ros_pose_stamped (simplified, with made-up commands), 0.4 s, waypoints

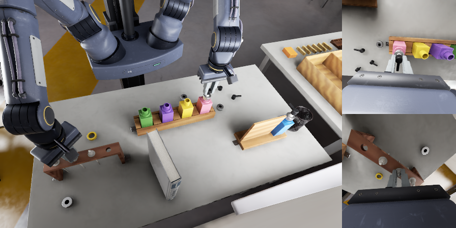R 514 -375 129, 0 0 -100, 55 -83 0, 11. L 474 154 158, 0 0 -100, -18 -98 0, 18. Base. Camera 826 -215 693, -48 28 -83, 44 90 5
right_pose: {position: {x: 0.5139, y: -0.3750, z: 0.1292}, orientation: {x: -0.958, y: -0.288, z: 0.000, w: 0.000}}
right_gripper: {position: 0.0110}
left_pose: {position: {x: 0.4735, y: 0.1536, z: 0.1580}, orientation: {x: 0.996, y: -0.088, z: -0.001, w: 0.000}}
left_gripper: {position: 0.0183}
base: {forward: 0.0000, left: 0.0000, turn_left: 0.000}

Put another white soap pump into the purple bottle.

right_pose: {position: {x: 0.5143, y: -0.3749, z: 0.1283}, orientation: {x: -0.956, y: -0.292, z: -0.001, w: -0.002}}
right_gripper: {position: 0.0061}
left_pose: {position: {x: 0.4735, y: 0.1531, z: 0.1564}, orientation: {x: 0.996, y: -0.091, z: 0.001, w: 0.001}}
left_gripper: {position: 0.0323}
base: {forward: 0.0000, left: 0.0001, turn_left: 0.000}
